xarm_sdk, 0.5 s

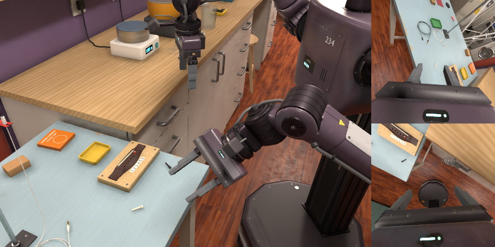R 510 -40 208, 0 0 -100, 0 -100 0, 110. L 588 294 130, 77 -3 -64, 40 -76 51, 54. Camera 676 731 600, -17 -80 -58, -98 20 0
right.set_servo_cartesian([510.0, -40.4, 207.9, 179.9, 0.0, -0.1])
right.set_gripper_position(850)
left.set_servo_cartesian([588.3, 294.1, 130.4, 141.2, -35.4, 52.3])
left.set_gripper_position(420)

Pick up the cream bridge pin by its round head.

right.set_servo_cartesian([510.1, -40.4, 207.8, 180.0, 0.0, -0.1])
left.set_servo_cartesian([622.2, 259.4, 103.0, 156.2, -52.2, 35.1])
left.set_gripper_position(387)
